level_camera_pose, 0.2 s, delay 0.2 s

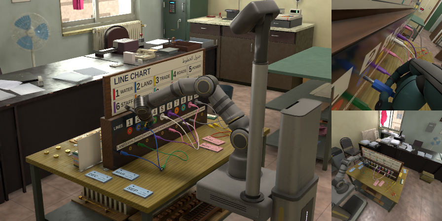R -104 786 2012, -27 94 22, 62 0 78, 2, tips 14 29 89, 15 49 91, 5 38 53. Base. Camera 942, 0 32 95, 100 1 0
R474697753473594522562500578002t500500500i500500500m500500500 B500500500

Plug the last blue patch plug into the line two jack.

R471696755471593523562500579000t505524484i507476479
